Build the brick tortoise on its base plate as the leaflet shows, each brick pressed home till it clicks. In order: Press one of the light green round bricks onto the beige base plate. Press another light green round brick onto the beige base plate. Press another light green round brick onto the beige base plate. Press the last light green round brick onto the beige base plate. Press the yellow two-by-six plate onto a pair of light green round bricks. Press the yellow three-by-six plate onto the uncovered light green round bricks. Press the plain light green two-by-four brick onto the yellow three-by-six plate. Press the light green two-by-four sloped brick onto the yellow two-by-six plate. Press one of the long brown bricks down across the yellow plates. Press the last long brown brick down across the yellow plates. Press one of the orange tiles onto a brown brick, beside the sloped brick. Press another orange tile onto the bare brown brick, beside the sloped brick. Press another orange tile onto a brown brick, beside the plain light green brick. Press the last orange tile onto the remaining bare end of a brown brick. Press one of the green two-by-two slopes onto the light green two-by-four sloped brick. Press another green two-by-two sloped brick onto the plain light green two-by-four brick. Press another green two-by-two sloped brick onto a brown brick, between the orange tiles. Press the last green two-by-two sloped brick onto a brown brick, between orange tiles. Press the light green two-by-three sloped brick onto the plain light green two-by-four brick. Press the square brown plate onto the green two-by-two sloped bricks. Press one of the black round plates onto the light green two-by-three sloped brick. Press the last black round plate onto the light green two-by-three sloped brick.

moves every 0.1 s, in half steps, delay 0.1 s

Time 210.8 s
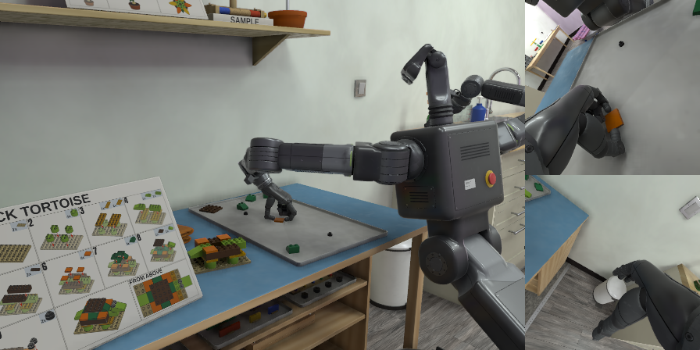C513 R672558672500600500442500581096t515488623i521606624m504606625r487607622l472604602e751526611 L517624616501600500403501523018t517477606i517431607m507457574r490460567l479461560e505554554

L500500498i500504501
Lt500497499i500503499m500500499r500500499l500500499
Lt501492498i502508497m500500497r500500497l500500497
Lt501487495i502512494
Lt501488496m500500497r500500497
L499498496t501486495i502514494m500500497r500500497l501499497
L499496496m500500497
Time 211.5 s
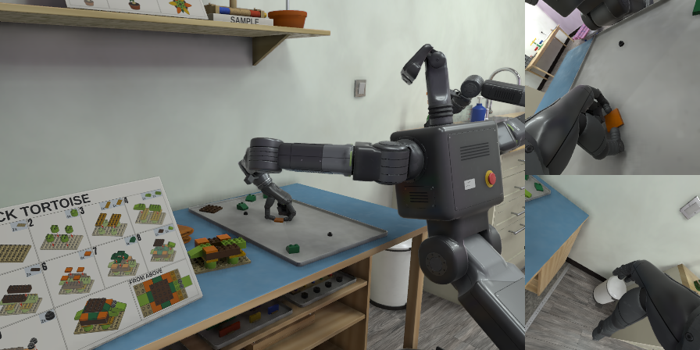C513 R672558672500600500442500581096t515488623i521606624m504606625r487607622l472604602e751526611 L517624616500600500403500523015t517475606i517433607m507457571r490460563l479461557e505554554

L499492496m500500497r500500497
L500482498m500500497r500500497l500500498
L502468500e500480498
L502450500m500500497r500499497l500500498e500472498
L500430500e500464492
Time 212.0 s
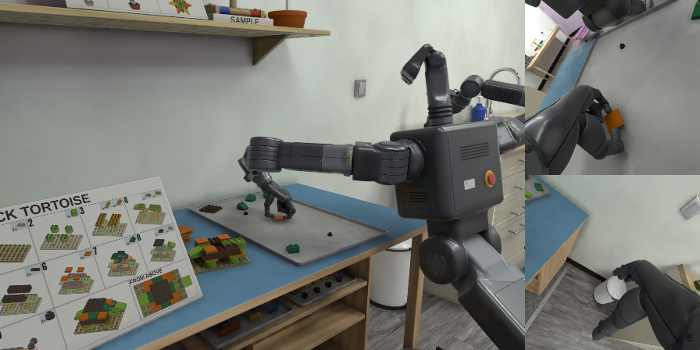C513 R672558672500600500442500581096t515488623i521606624m504606625r487607622l472604602e751526611 L517621616500600500403500523015t517475607i517433607m507457566r490460559l479460554e504552553

L495420487500494500500
L487422464500486500500m500499498r500499498l500499499
L474440434500476500500
L463466412500468500500e490488389
L458488399500464500500m500499499r499499499l500499499
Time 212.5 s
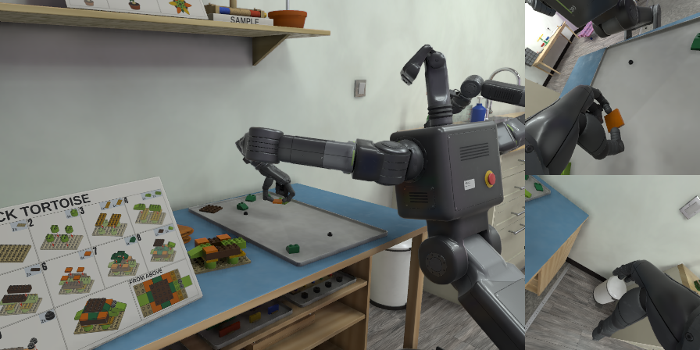C513 R672558673500600500442500581096t515488623i521606624m504606625r487607622l472604602e750526611 L515604610500600500401500515016t517475607i517433607m507456563r490458557l479459552e503545543

L456498393500464500500
L456500391500466500500
L456498391500468498500
L456498391498470499500
L456500391498472500500
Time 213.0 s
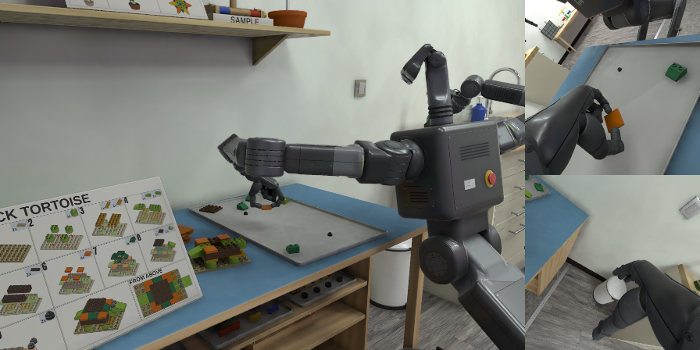C513 R672558672500600500442500581096t515488623i521606624m504606625r487607622l472604602e751526611 L504603584500600501401500486016t517475607i517433607m507455562r490457556l478458551e504548513

L456500393498476500500
L456498393500478500500
L457498395500480500500
L455498396498482500500
L457500397498486500500
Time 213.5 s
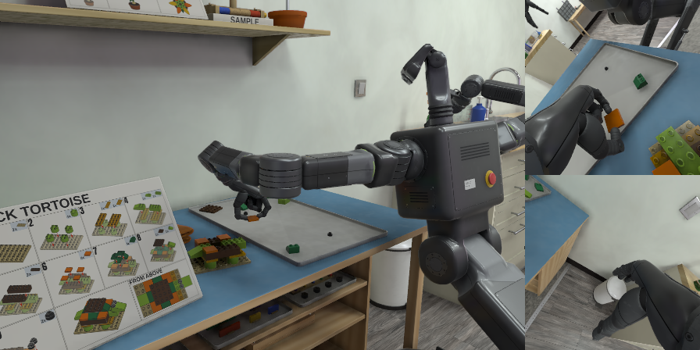C513 R672558672500600500442500581096t515488623i521606624m504606625r487607622l472604602e751526611 L493603558500600501406501465016t517475607i517433607m507455562r490457556l478458551e513553491

L458500399498490500500
L462504408498492500500e524518472
L468510425498494500500e516516482
L477518446e512510489
L487522470500498500500e507502494
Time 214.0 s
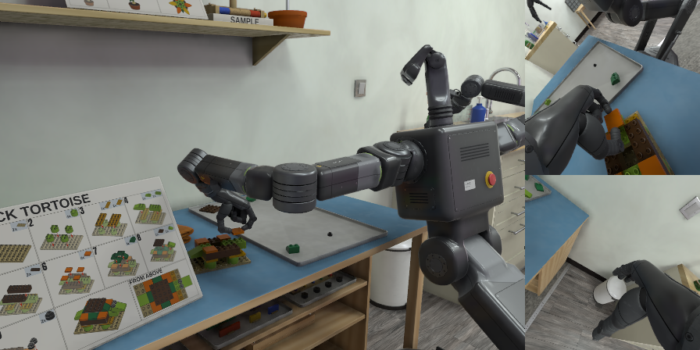C513 R672558672500600500442500581096t515488623i521606624m504606625r487607622l472604602e750527611 L484604534500600500410500457016t517475607i517433607m507455562r490457556l478458551e519557482

L495522489e502500500
L500512498e502500500
Le500502500
hold
hold
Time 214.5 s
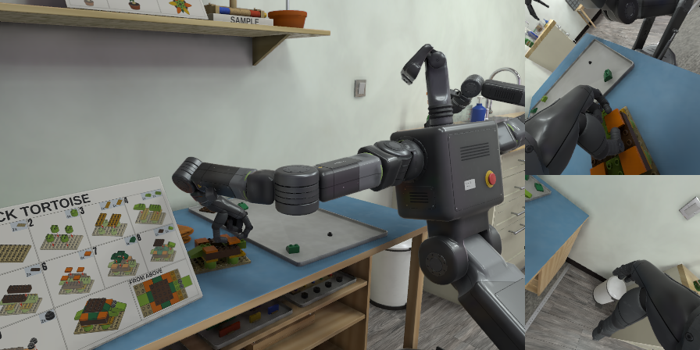C513 R672558672500600500442500581096t515488623i521606624m504606625r487607622l472604602e751526611 L482608530500600501410500456016t517475607i517433607m507455562r490457556l478458551e520558481

L500498502
hold
L501500504
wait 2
L501498504
hold
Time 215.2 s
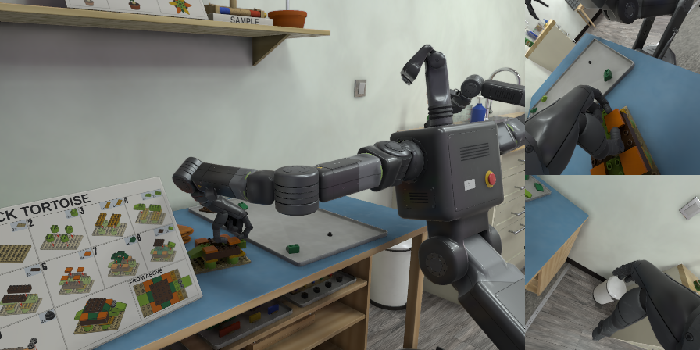C513 R672558672500600500442500581096t515488623i521606624m504606625r487607622l472604602e750526611 L482608530500600500410500456016t517475607i517433607m507455562r490457556l478458551e520558481

L500498502
hold
L500504500
L498508500
L498508500
L500506502
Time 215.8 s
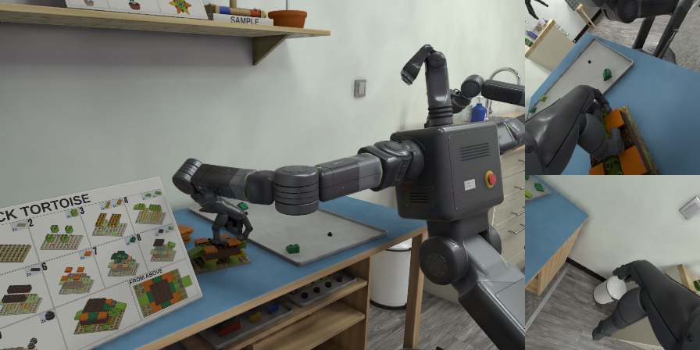C513 R672558672500600500442500581096t515488623i521606624m504606625r487607622l472604602e750526611 L482610530500600500410500456016t517475607i517433607m507455562r490457556l478458551e520558481

L500504502
L500504502
L500504502
hold
L500502502
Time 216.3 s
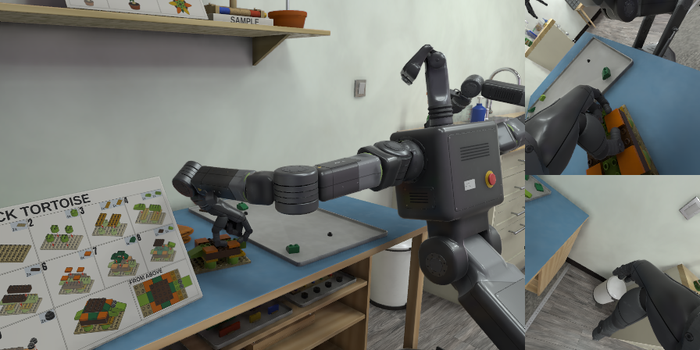C513 R672558672500600500442500581096t515488623i521606624m504606625r487607622l472604602e750526611 L482611530500600500410500456016t517475607i517433607m507455562r490457556l478458551e520558481

hold
hold
L500498502t500493497i501507497
Lt500500501i500501500
L500492500t500501500i500499500
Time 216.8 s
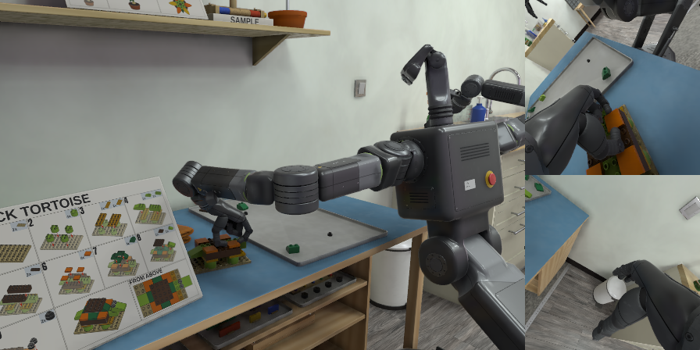C513 R672558672500600500442500581096t515488623i521606624m504606625r487607622l472604602e750526611 L482611530500600500410500456016t517475607i517433607m507455562r490457556l478458551e520558481

L500488500t500502500i500498500
L500486502t500503500i500497500
L500486502t500496499i500503500m500502512r500502510l501503509
L500488502t500490499i500505500
L502490500t501488499i501507500
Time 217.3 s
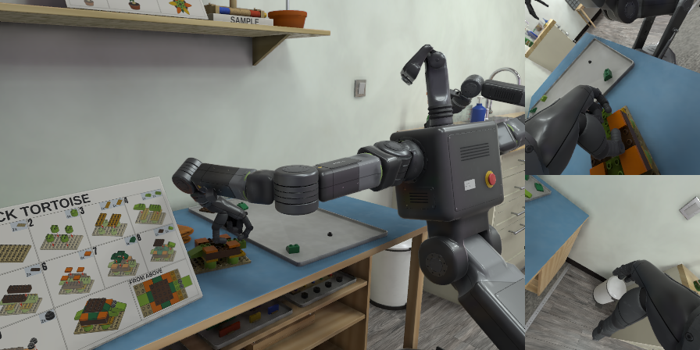C513 R672558672500600500442500581096t515488623i521606624m504606625r487607622l472604602e750526611 L482609530500600500410500456016t517475607i517432608m507457568r490459560l479460555e520558481

Lt500498499i500502499m500499503l500500502
L500500500t500504500i500502500
Lt500502500i500504500
L500504502t500499501
L500504502t500496500
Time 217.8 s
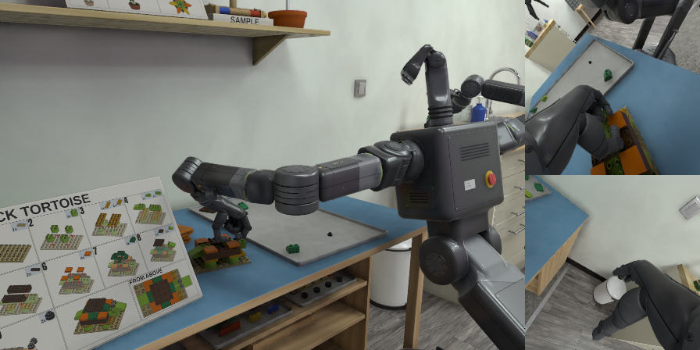C513 R672558672500600500442500581096t515488623i521606624m504606625r487607622l472604602e750526611 L482608530500600500410500456008t517471606i518438608m507456574r490459566l479461559e520558481

L500504502t500496500
L500506502t501496498i501504498m500500499r500500499
L500510502t500499500i500501500m499500500r500500501
L500514502t500499499i500502499r501500500
L500514500t500495498i501505498m500500498r500500498l500499498
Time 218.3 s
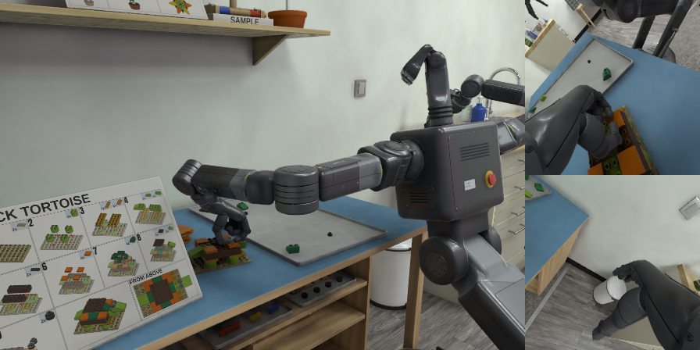C513 R672558672500600500442500581096t515488623i521606624m504606625r487607622l472604602e750526611 L482610530500600501410500456001t518466605i519443606m506456574r490460566l479461559e520558481

L500518500t500492497i501507497m500500497r500500497l501500497
L500520500i501506498r500500497l501499497
Lt501498501i500502501m500500497r500500497l501499498
L498514499t500501502i499498502m500500497r500500497l501499498
Lt500502503i499497504m500500497l500500498
